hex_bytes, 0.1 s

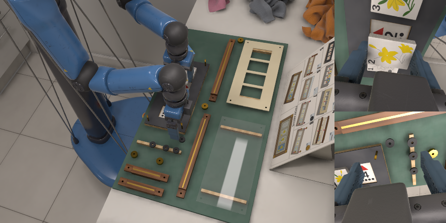R -69 954 621, 0 100 0, -33 0 -94, 94. L -67 999 855, -2 100 9, -95 -5 32, 69. Base. Camera 1074, -9 82 57, 99 11 0

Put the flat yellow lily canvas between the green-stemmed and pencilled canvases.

80080080080080080000081B8018578008008005F8800800800
